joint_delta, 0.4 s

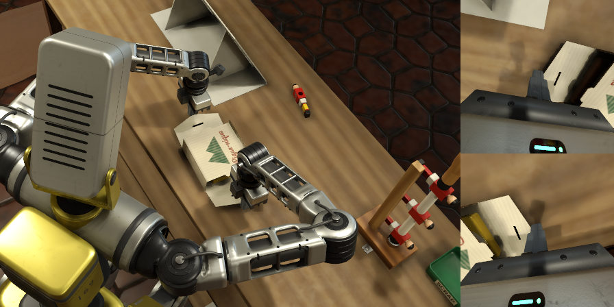R joints 98 49 -116 116 -93 73 -83, 377 -207 27, -4 -6 -100, -51 -85 7, 0. L joints 89 12 -106 63 94 -76 21, 544 71 29, 3 5 -100, -51 -86 -6, 0. Torso joints 323. Base. Camera -257 -406 1284, 50 21 -84, 52 -85 10

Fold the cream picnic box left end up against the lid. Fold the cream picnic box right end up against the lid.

R530466539479553535500501 L533489516535519470536500
